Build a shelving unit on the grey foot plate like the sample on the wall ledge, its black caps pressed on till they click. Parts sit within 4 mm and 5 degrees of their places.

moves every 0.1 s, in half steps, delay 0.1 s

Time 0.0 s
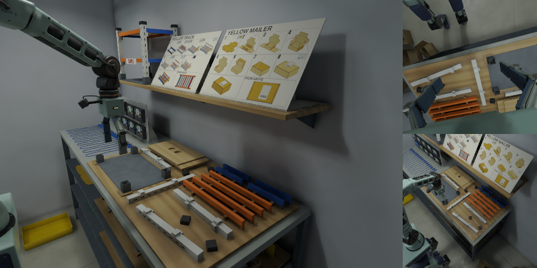C518 R424576448500600500437500578138e382470380

hold
B502502500
B507508500
B513516499
B519522499
B523527498
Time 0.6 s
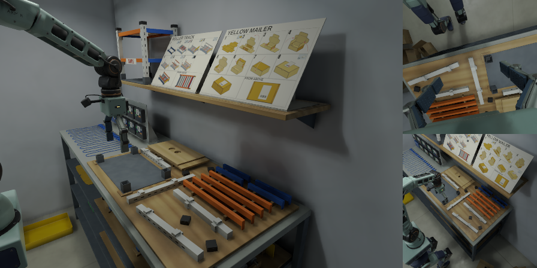C518 R425576456500600500438500578138e382470388

B527531498
B527532498
B526531499
B524528499
B519522499
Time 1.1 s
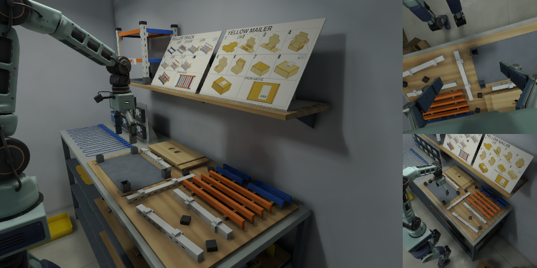C518 R426576477500600500438500578138e383470410

B514516499
B507508499
hold
hold
hold
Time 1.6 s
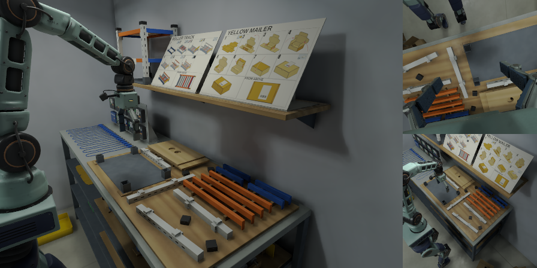C518 R427576483500600499438500579138e384470416

hold
hold
R509512483494488505460
R521524464489474507460
R534538447481462510460
R538546434475450512460
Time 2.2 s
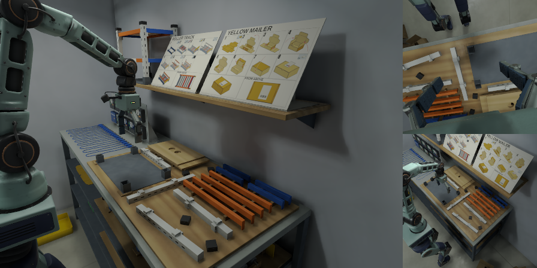C518 R430580478497600494428502570127e387472419

R542548428473444512460
R546548424473440512460
R546546424473440510460
R546546426470440507463
R546546428470440503500
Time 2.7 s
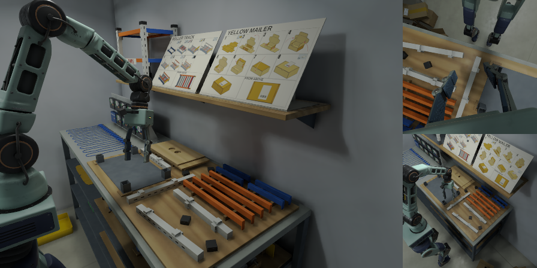C518 R442593457497594466402504522057e397477429

R544548428470440499500
R546548428471440494500
R546548428471440490500
R544544430473442488500
R544544434475444486500
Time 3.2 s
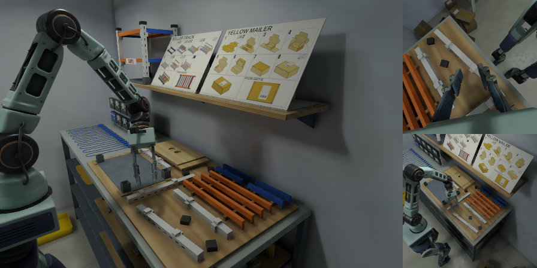C518 R454606437524581447407505465042e400481436

R543544438475450488500
R539542442475456488500
R532534453481466490500
R523524466487476493500
R512512481494488497500
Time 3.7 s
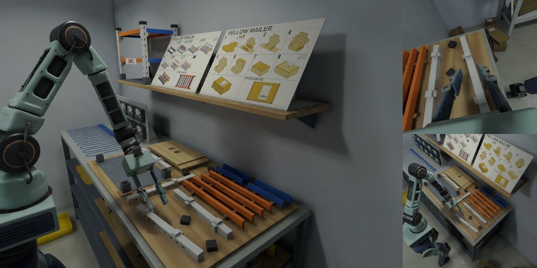C518 R465616422552566446428500431042e402488447

hold
hold
hold
R498520502
R496538502
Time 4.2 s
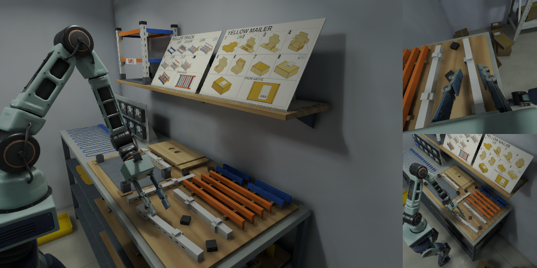C518 R466618420555565447430500428042e402490449

R496544502
R496546500
R498544500
R500538502
R500524500
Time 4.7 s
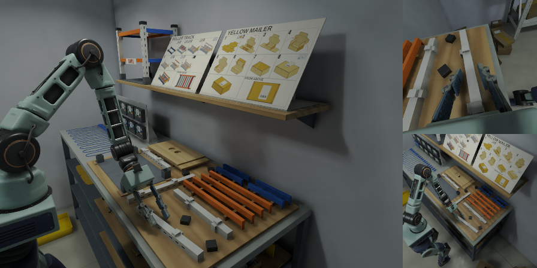C518 R465630421555564446430500428042e406500459

hold
hold
R500500500500500500471
R500500500
hold
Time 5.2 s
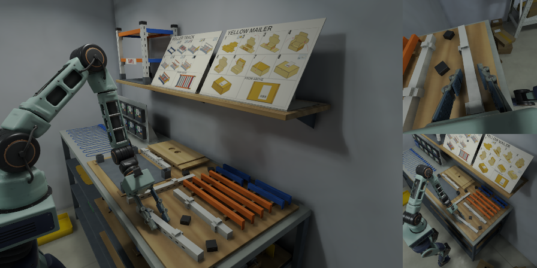C518 R465632421555564447430500428035e406501460

hold
hold
hold
hold
hold
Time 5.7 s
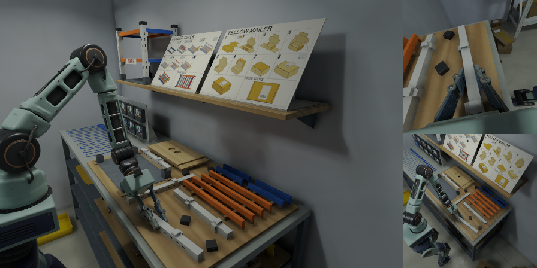C518 R465632421555564447430500428024e406501460

R497478508500498504500
R490454521503496510500
R479436540508492517500
R471428561508488525500
R466424571509484531500
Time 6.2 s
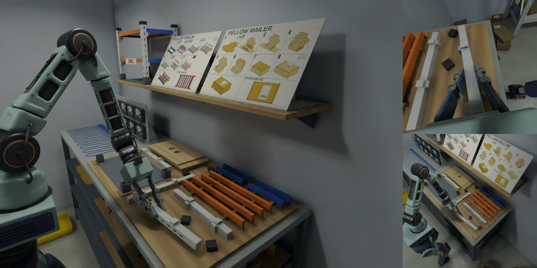C518 R461620429549574453435495424024e402486444

R466422575509480531500
R466420575509478531500
R466424573509476531500
R462430574513470533500
R462438570515468535500
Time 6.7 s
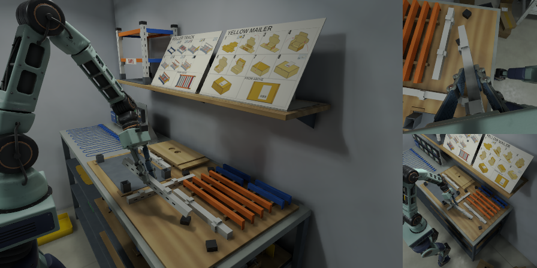C518 R451599449532590470457486411024e392473421

R460442568513468537500
R460444568514466541500
R461446560512464541500
R461444554510460543500
R460444546508456545500
